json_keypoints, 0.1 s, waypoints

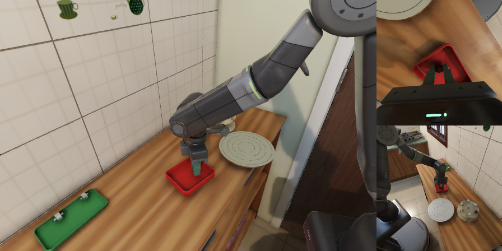R 521 -163 26, 0 0 -100, -42 91 0, 20. Base. Camera 426 297 520, 20 -80 -57, -97 -22 -3
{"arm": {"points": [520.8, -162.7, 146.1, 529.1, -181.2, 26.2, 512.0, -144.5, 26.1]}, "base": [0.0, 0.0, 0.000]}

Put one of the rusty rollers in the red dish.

{"arm": {"points": [521.1, -163.7, 143.6, 532.2, -187.1, 23.7, 510.6, -140.4, 23.6]}, "base": [0.0, 0.2, 0.000]}
